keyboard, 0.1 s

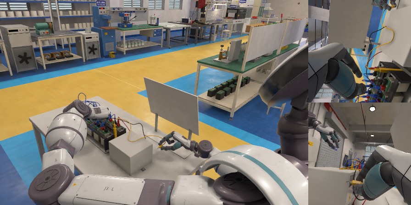R 76 797 1044, -85 52 5, -43 -74 51, 0, tips 21 43 153, 24 70 155, 9 56 79. L -291 630 1053, -25 70 67, -87 14 -48, 8, tips 21 -38 154, 23 -78 155, 8 -54 93. Base. Camera 920, 1 44 90, 100 -3 0

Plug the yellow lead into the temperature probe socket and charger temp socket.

R> a5 f9 w9 L> x1
